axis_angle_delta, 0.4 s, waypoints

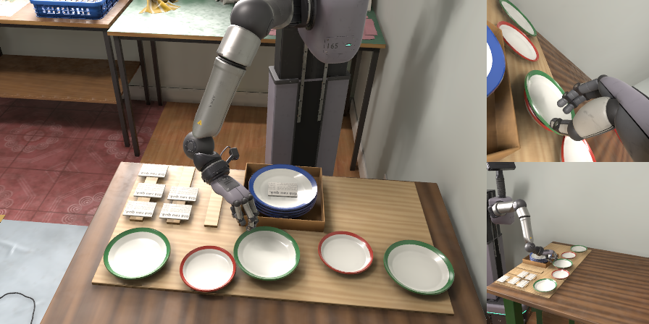R 546 -327 73, 33 18 -93, 80 46 38, 16, tips 13 25 104, 20 54 105, 5 54 106, -8 34 55. Base. Camera 1228 -450 796, -77 13 -62, 16 99 1

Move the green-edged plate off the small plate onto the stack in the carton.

position: 0.6 0.4 -3.0; rotation: -0.01 0.26 -0.96 0.9; gripper: 1.5; thumb: 0.0 0.2 0.0; index: 0.0 -0.1 0.0; middle: 0.0 -0.2 0.0; ring: 0.0 0.0 0.0
base: 0.0 0.0 0.0
